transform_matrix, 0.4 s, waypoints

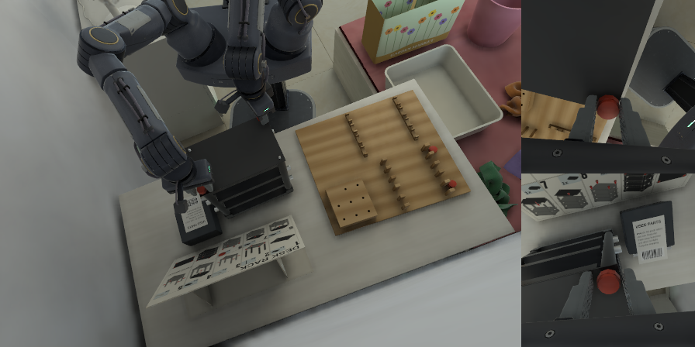R 605 -50 301, 0 0 -100, 25 -97 0, 34. L 395 98 301, 0 0 -100, -82 -57 0, 25. Base. Camera 853 252 1092, -34 -17 -93, -5 98 -17
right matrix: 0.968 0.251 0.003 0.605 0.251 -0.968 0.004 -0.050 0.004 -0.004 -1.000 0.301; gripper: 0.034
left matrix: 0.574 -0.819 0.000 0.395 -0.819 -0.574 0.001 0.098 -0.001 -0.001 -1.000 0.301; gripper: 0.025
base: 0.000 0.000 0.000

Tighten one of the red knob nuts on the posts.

right matrix: 0.968 0.251 -0.004 0.605 0.251 -0.968 0.000 -0.050 -0.004 -0.001 -1.000 0.300; gripper: 0.017
left matrix: 0.574 -0.819 -0.001 0.395 -0.819 -0.574 0.002 0.098 -0.002 -0.001 -1.000 0.299; gripper: 0.000
base: 0.000 0.000 -0.001
